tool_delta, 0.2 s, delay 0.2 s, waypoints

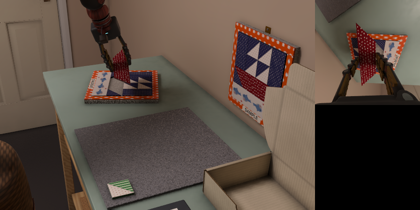R -141 507 1320, 25 92 30, -96 27 -4, 56. Base. Camera 653, 0 46 89, 100 0 0

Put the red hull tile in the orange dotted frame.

R436538578471532507497 B500500500
